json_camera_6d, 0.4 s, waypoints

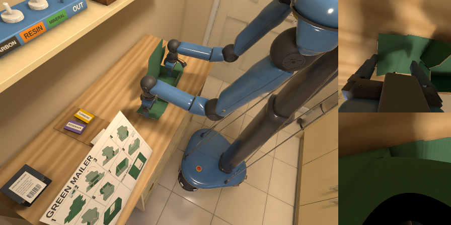R 4 -255 1243, -10 56 82, 35 -75 56, 6. L -105 -23 1036, -5 49 87, 35 -81 47, 94. Base. Camera 889, 9 -57 -82
{"right": {"position": [0.004, -0.255, 1.243], "rotation": [-0.931, -0.344, 0.122, 0.351, -0.751, 0.559], "gripper": 0.006}, "left": {"position": [-0.105, -0.023, 1.036], "rotation": [-0.937, -0.327, 0.127, 0.347, -0.811, 0.471], "gripper": 0.094}, "base": [0.000, 0.000, 0.000]}

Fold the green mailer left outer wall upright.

{"right": {"position": [0.002, -0.248, 1.251], "rotation": [-0.935, -0.331, 0.123, 0.341, -0.756, 0.559], "gripper": 0.000}, "left": {"position": [-0.090, -0.071, 1.035], "rotation": [-0.936, -0.328, 0.131, 0.353, -0.877, 0.325], "gripper": 0.094}, "base": [0.000, 0.000, 0.000]}
